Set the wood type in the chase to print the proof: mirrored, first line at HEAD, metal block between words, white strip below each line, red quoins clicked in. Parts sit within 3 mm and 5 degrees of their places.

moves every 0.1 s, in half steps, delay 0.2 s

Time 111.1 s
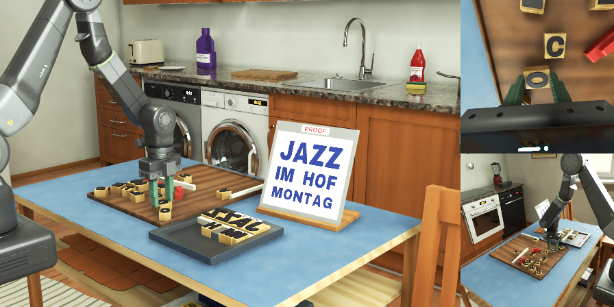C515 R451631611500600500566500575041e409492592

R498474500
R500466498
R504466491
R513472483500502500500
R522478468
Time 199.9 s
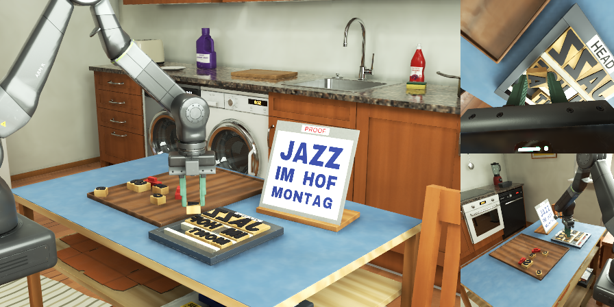C515 R475621576500600500599500514033e418489570

R486504464498438500500
R490502475500450500500
R494500484500466498500
R496500491500482498500
R497498497500494500500
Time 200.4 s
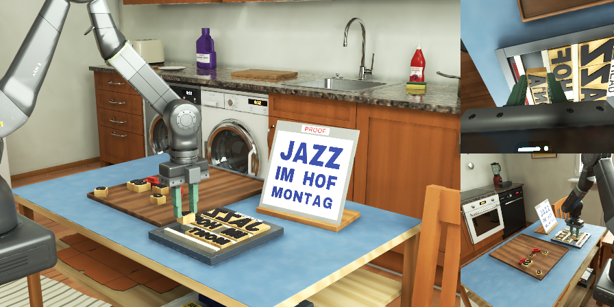C515 R471622565500600500576500565033e419487565

hold
hold
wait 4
R496498501
hold
hold
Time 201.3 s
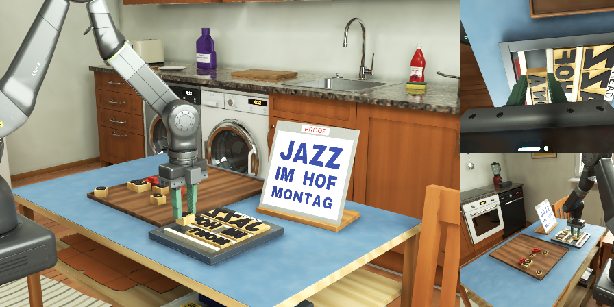C515 R471623564500600500570500571033e418487564

hold
R498510500
R498522500
R498526500
R500526498
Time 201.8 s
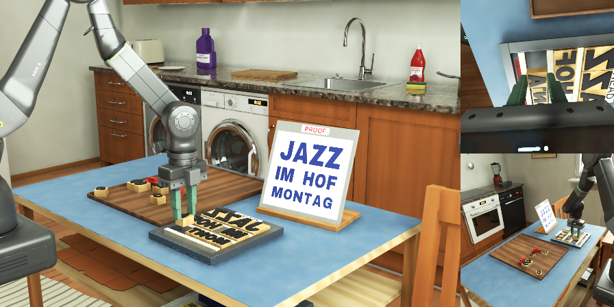C515 R470624564500600500570500571033e419488565

R500522498
R500518498
R500510498
R501506496500500500510
R500502498500500500504
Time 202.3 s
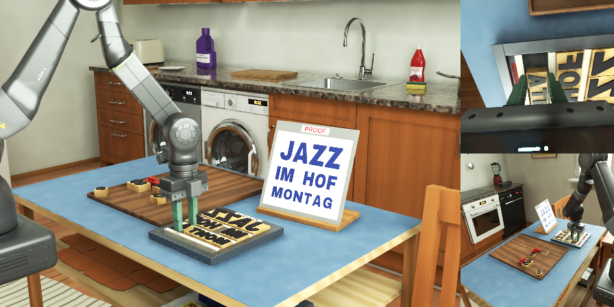C515 R471630564500600500570500571033e424491566

hold
R498498500
hold
hold
hold
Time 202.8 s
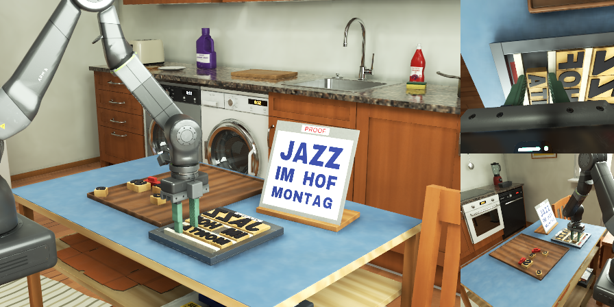C515 R471631564500600500570500571037e425492566

hold
R498492500
R498482500
R498472500
R496470501
R489478510500504498500
R481488520500508500505
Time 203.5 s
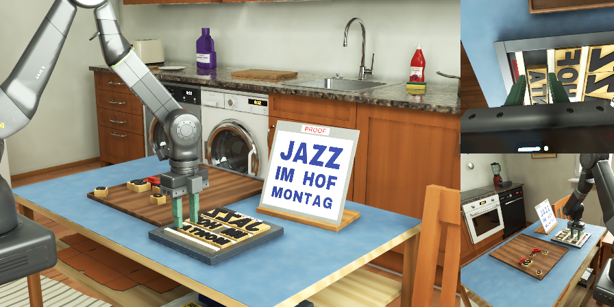C515 R472628564500600500570500571037e423490565

R467492535500514500500
R455492548500518500500
R441490564500522500500
R432488574500522500500
R424490580500522500500
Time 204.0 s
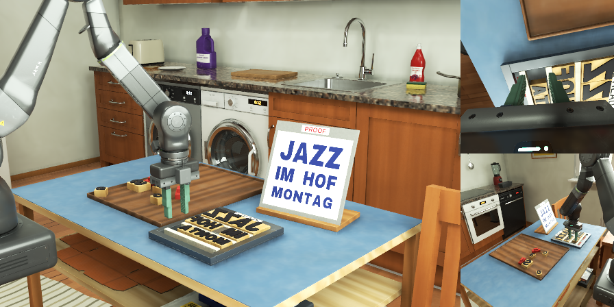C515 R465624571500600500577500564037e416487568

R423490584500522500500
R423492584502522500500
R423494584502522500500
R421498583502522500500
R421498585502524500500
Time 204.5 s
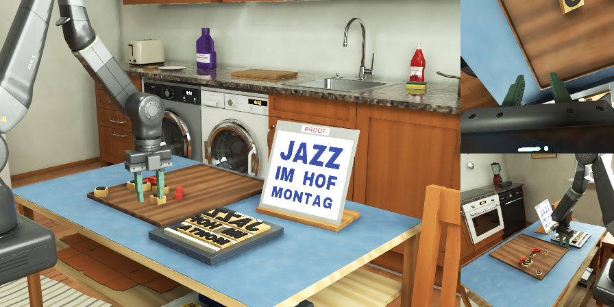C515 R445622595500600500589500545042e403483579

R423500586502524500500
R423502586500522502500
R423506586500522502500
R423508586502522500500
R426508582502522500500
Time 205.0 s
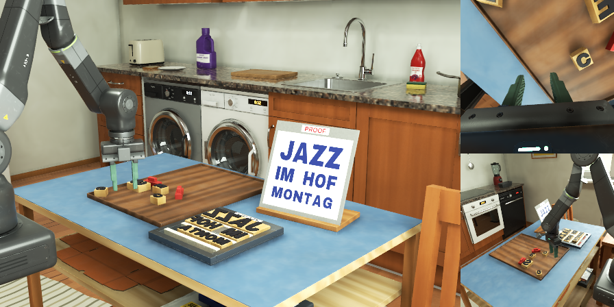C515 R424622618500600499597500525042e389482590

R431508578502522500500
R440508567502522500500
R451508554501520502500
R466504537501516502500
R480502524502510500500
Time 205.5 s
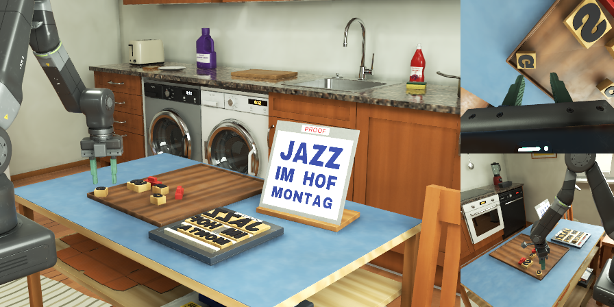C515 R406624638501600500600499505042e378485601

R489500510500506500500
hold
hold
hold
hold
hold
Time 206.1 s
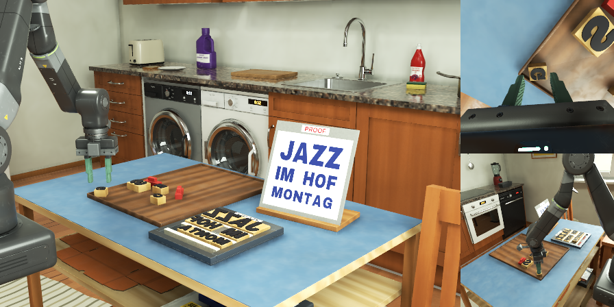C515 R402625643500600500600500498042e375487604

R503498497
hold
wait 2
R500510498
R500522498
R500526498
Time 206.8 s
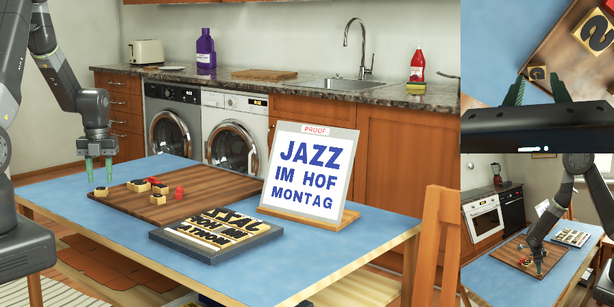C515 R403625643500600500600500498042e375487604

R500522498
R500514498
R500508498502498500486
hold
R499500496500500500500
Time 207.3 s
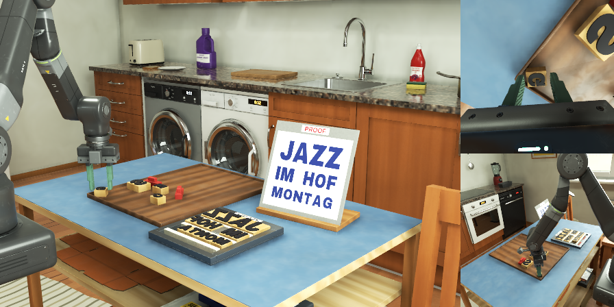C515 R403631643500600500600500498042e377490608

hold
hold
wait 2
R500492498
R500484498
R500474498
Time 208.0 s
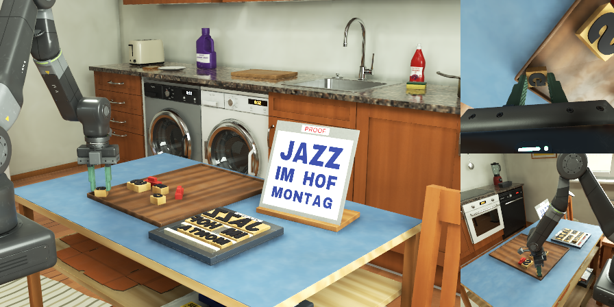C515 R403631642500600500600500498033e377490608

R500466498500502500500
R506468491500512500500
R516476479500526500500
R529482466500540500500
R538484454500552500500
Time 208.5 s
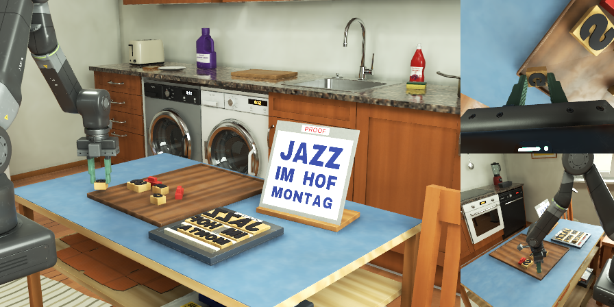C515 R404625642500600500600500495033e376486603

R550486438500560500500
R559486428500564500500
R567488424500564500500
R569490422500564500500
R570492419499564498500
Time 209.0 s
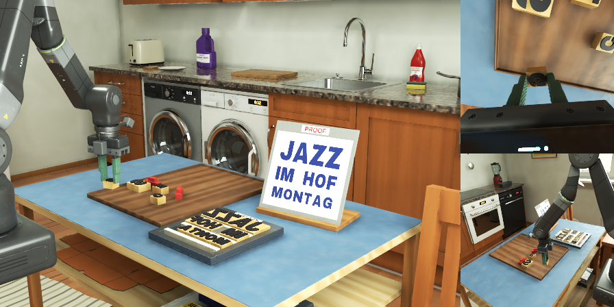C515 R415621629500600500586500449033e382483594

R568494418499564498500
R567496420498564500500
R569498420500566500500
R569502420500566500500
R567504420499564498500
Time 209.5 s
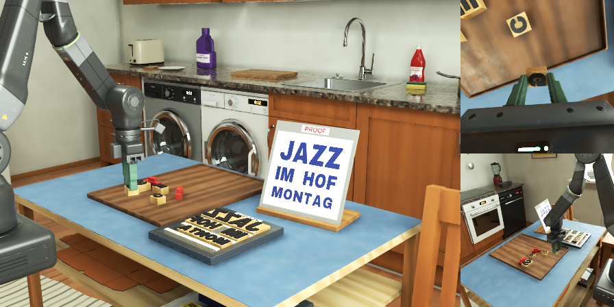C515 R433619607500600500542500409033e392481584

R569506420499564498500
R569506420500564500500
R567508424500564500500
R562508427498564500500
R553508437498562500500
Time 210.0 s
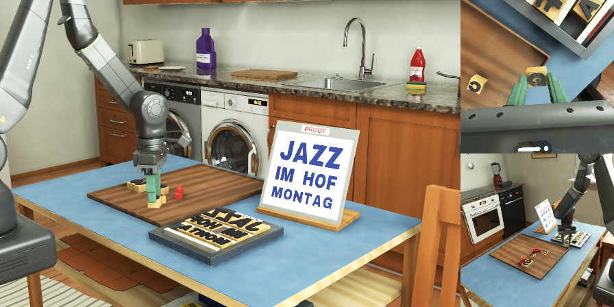C515 R452620586500600501482501402033e405482574

R544506449499556498500
R529504466499544498500
R517500480500530500500
R507500489500516500500
hold
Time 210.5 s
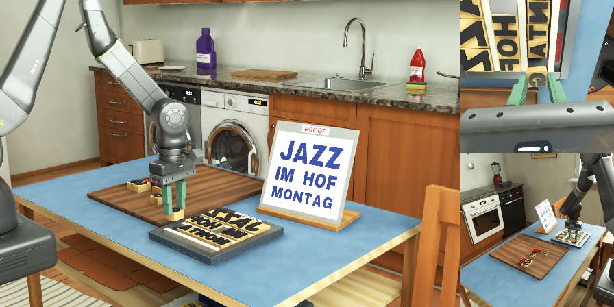C515 R465622571500600500435500424033e415486568

hold
hold
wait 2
R496498501
R495498503
hold
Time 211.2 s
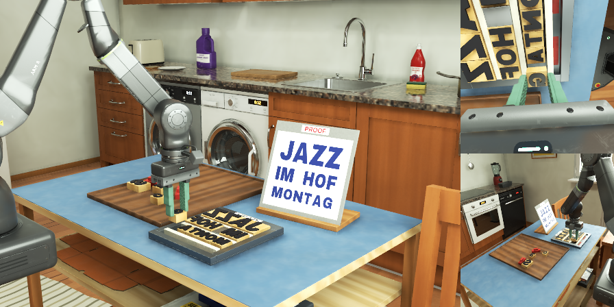C515 R466623569500600500430500429033e416486567

hold
hold
R498506500
R498514500
R498518500
R500514498
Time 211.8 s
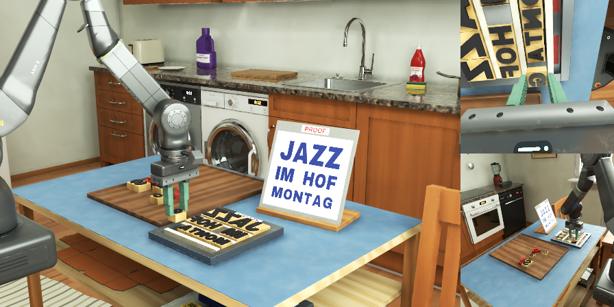C515 R465623570500600500430500429033e416486567

R501508496
R503506497
R500510498
R498514500
R498516500
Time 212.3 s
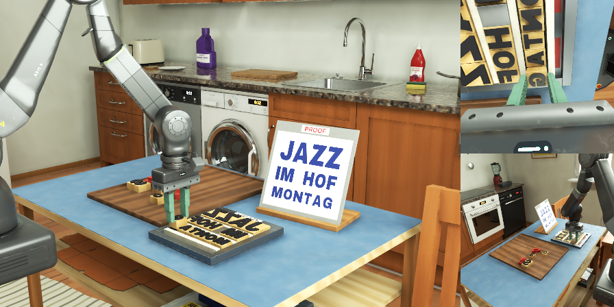C515 R466627569500600500430500429033e419488568

R498514500
R498510500
R498506501
hold
hold
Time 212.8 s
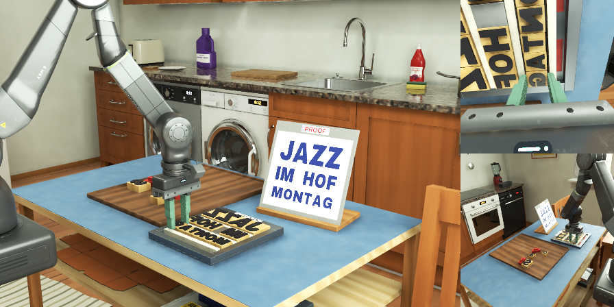C515 R466631569500600500430500429033e422491569

R498500500500500500510
R498500500500500500504
R498498500
hold
hold
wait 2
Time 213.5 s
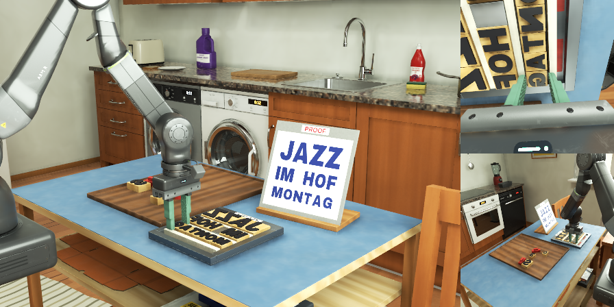C515 R466631569500600500430500429037e422491569

R498490500
R498482500
R498474500
R497472497
R500478485
R500492469
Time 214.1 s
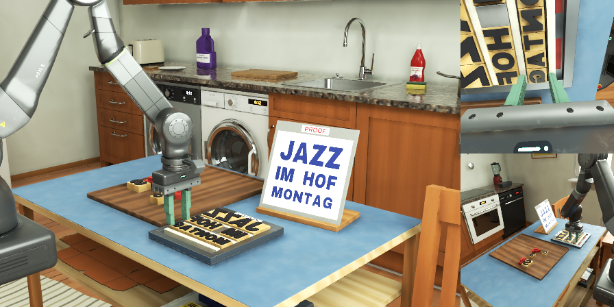C515 R466627569500600500430500429037e420489568

R503500445
R506504427
R506506419
R505508421
R503508437
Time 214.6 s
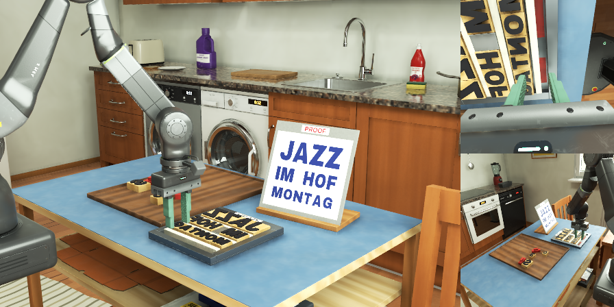C515 R467626556500600500430500429037e420488562

R502510457
R499516479
R500522494
R498522501
R500516502
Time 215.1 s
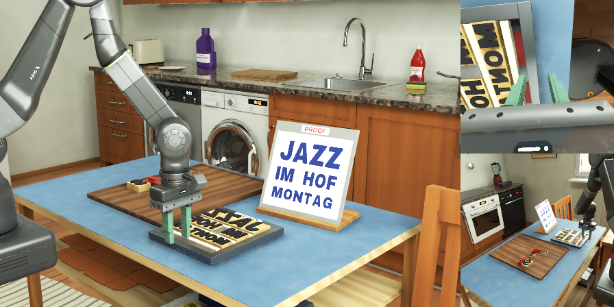C515 R468629544500600500430500429037e424489554

R501508504
R502502507
R502500507
R503500505
R503500505
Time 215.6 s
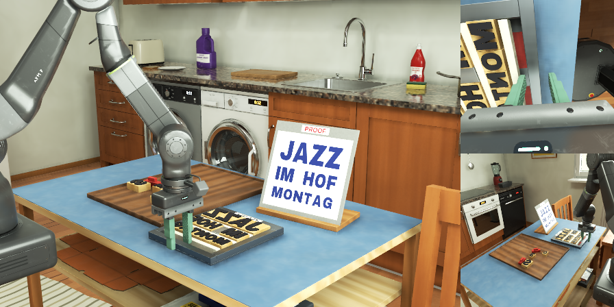C515 R469633545500600500430500429037e427492555

R503498505
hold
hold
hold
R496494499
R493486496
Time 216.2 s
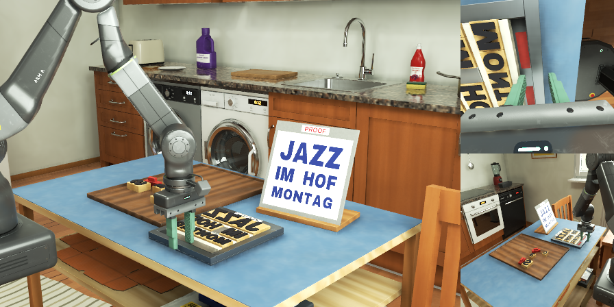C515 R470633546500600500430500429037e428492556

R491468496
R492456498
R494464509500504500500
R497482522500508500483
R496490542500514500500
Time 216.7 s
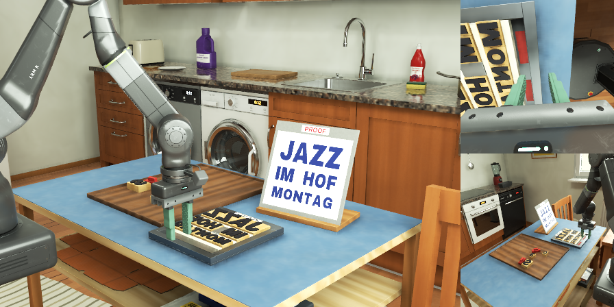C515 R469626545500600500430500429037e423489555

R492490558500518500500
R489488576500520500500
R488488590500520498500
R488490598500520498500
R487490600502522500500
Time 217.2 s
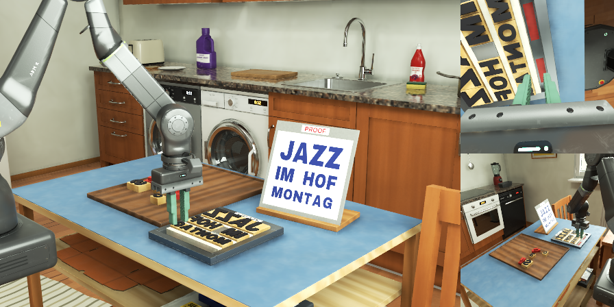C515 R468623560500600500420500440020e419487561

R489492602502522500500
R487494602502522500500
R487496602500520500500
R487498602500520500500
R489500602502522500500
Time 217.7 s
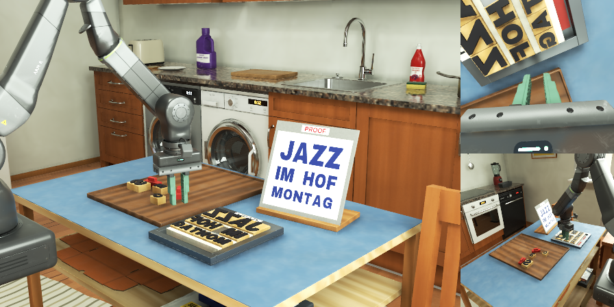C515 R465622587500600500409500457020e413487575

R487502600502522500500
R487504600502522500500
R487506600500522500500
R488508598500520498500
R489508592502520499500
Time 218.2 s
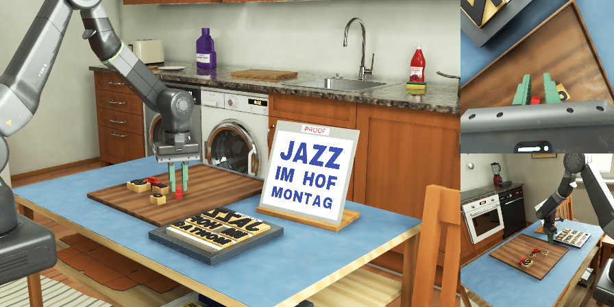C515 R463622615500600500403499476020e410491588

R490508580502520500500
R492506564502520500500
R493504544500516500500
R496502526500510500500
R499500512
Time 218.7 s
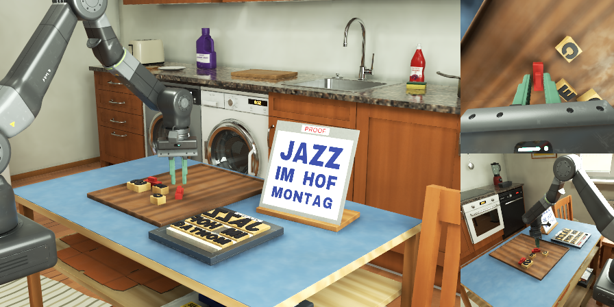C515 R461625636500600500400500495020e409497601

hold
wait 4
R499498496
hold
hold
hold
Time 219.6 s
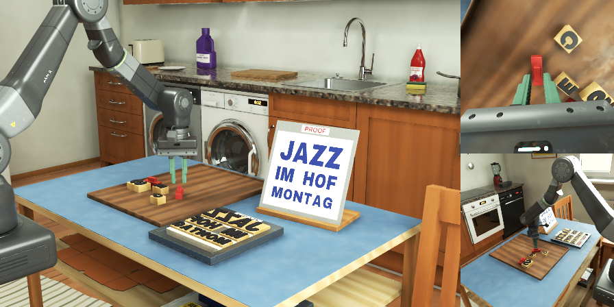C515 R460625639500600500400500498020e408499602

R499510498500504500500
R499522498
R499526498500504500500
R499520498
R499514498
R498508500
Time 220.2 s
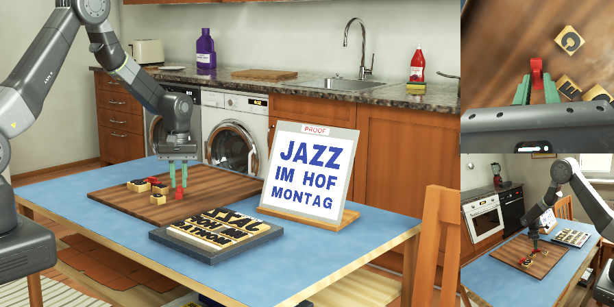C515 R460629638500600500400500500020e410500604

R498504500
hold
hold
R500498498502500500488
hold
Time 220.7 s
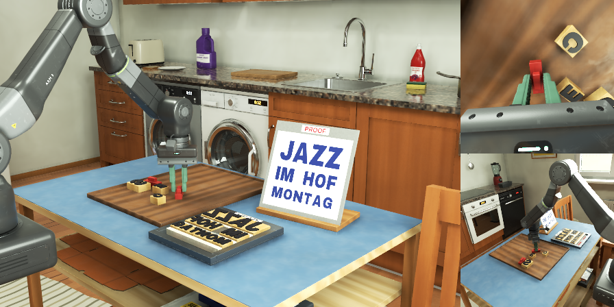C515 R460631638500600500400500500020e410502605

hold
hold
hold
hold
R498498500
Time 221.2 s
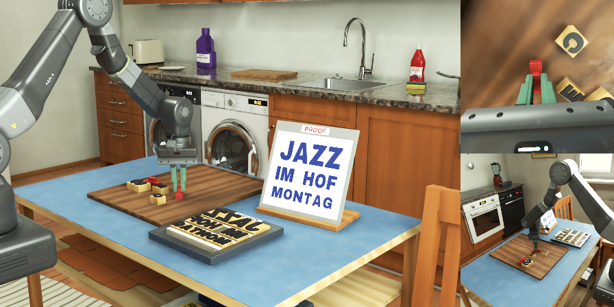C515 R460631638500600500400500500011e411502605

R498492500500500500497
R498484500500500500497
R499472498500500498497
R499466496500498498497
R501466488500496500504
R504472476500492502500
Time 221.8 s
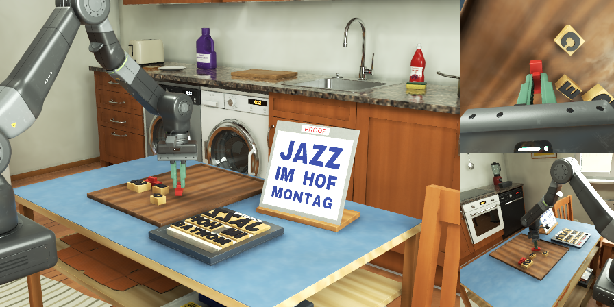C515 R460627638500600500400500500011e409500603

R511478457500486500500
R513482439500482500500
R518484420498480500500
R521484408498478500500
R521488398498478501500
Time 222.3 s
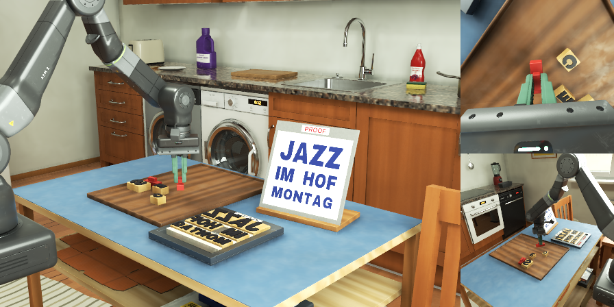C515 R463621628500600500401500489011e409495597

R522490394498478501500
R523492392498478501500
R523494392497478503500
R523496392497478503500
R522498394497478503500
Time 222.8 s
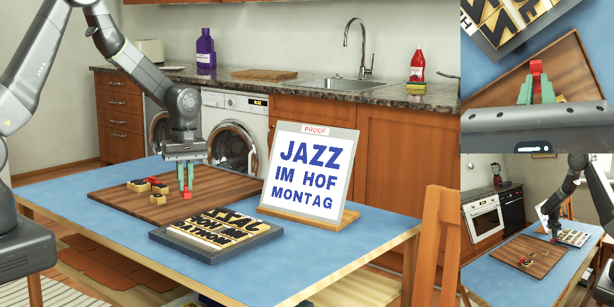C515 R468619603499600499404499471011e412489583

R522500394497478503500
R522502394495478503500
R523504392495478505500
R522506394495478505500
R522506396497478505500
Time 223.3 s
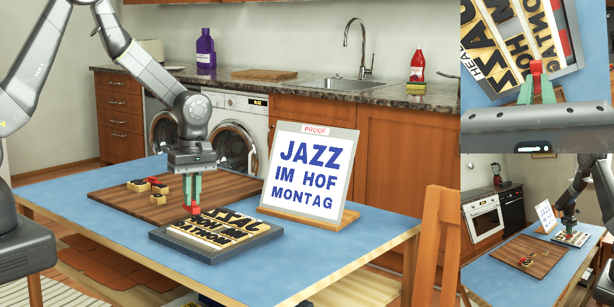C515 R475619572495600496414494450011e418489570

R518506402497478505500
R515506415497480505500
R513506433497482505500
R510504453497484503500
R503502470498488501500
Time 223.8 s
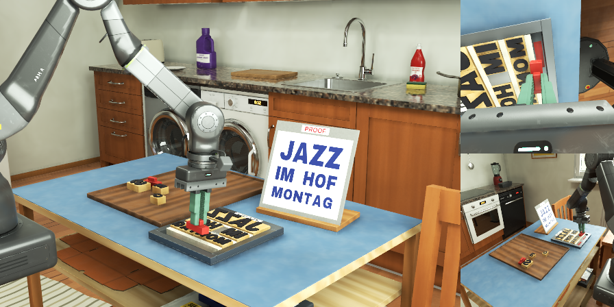C515 R480621546491599492426488434011e426491558

hold
R499498498
R498498500
hold
hold
hold
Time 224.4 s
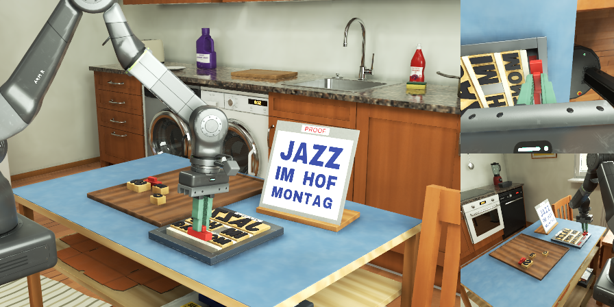C515 R481622541490599490431486429011e428493555

R498498501
R497496503
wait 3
R498514500500500500490
R499526498
R500526498
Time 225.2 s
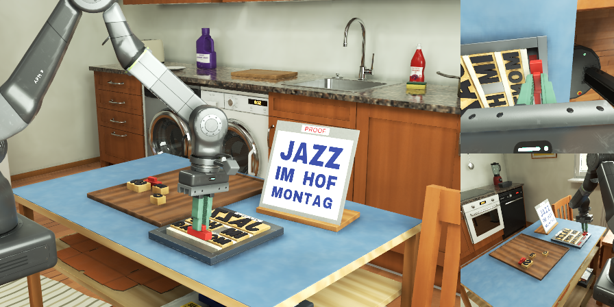C515 R481622541490599490430486429011e428493555

R500516500
R499508504
R501502504500500498500
R501500502503500495500
R498502500508500492500
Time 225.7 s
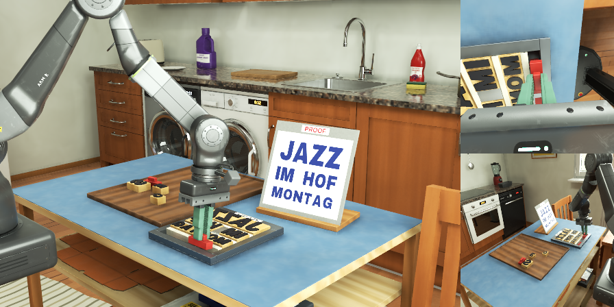C515 R482627541490599490430486429011e432496555

R496506499513500489500
R496508499513500489500
R496506499508500492500
R496508499505500495500
R496510499
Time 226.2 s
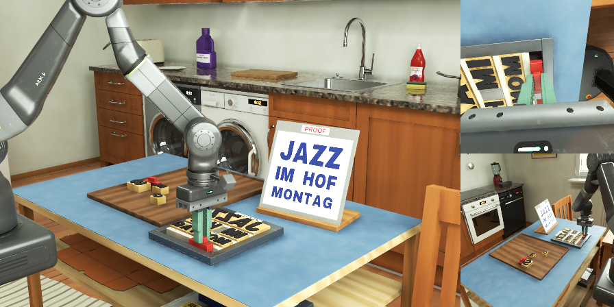C515 R482629541498600498430497429011e431495553

R496512499
R498512501
R498516500
R498518500
R498520501
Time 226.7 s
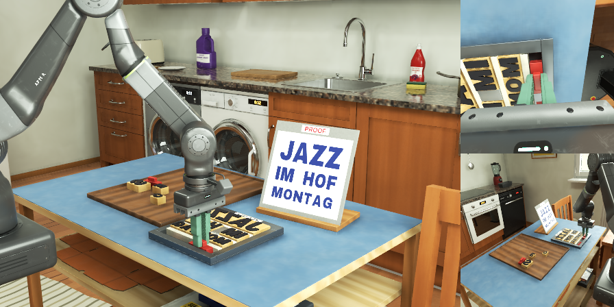C515 R482631541500600500430500429011e431495552

R498522501
R498520501
R498512501
R498506501
R498500501
